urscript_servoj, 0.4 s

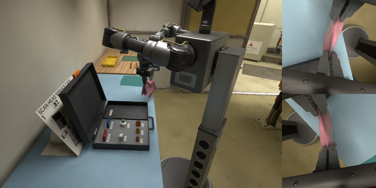R joints 96 15 -102 119 -68 -1 96, 412 -55 175, -2 17 -98, 99 13 0, 3. L joints 98 11 -104 122 -66 -5 117, 400 33 175, 3 -17 -98, -99 -14 0, 6. Torso joints 849. Base. Camera -261 974 697, 52 -71 -47, -79 -61 3
servoj([1.6749, 0.2608, -1.7872, 2.0776, -1.1854, -0.0209, 1.6717]) # right
rq_move(247) # right
servoj([1.7045, 0.1931, -1.8233, 2.1246, -1.1540, -0.0888, 2.0425]) # left
rq_move(241) # left
set_torso([0.849])
set_base([0.000, 0.000, 0.0000])

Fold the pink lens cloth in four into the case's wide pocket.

servoj([1.6744, 0.2563, -1.7863, 2.0751, -1.1855, -0.0189, 1.6651]) # right
rq_move(255) # right
servoj([1.7041, 0.1977, -1.8239, 2.1280, -1.1538, -0.0903, 2.0406]) # left
rq_move(244) # left
set_base([-0.010, -0.001, 0.1938])
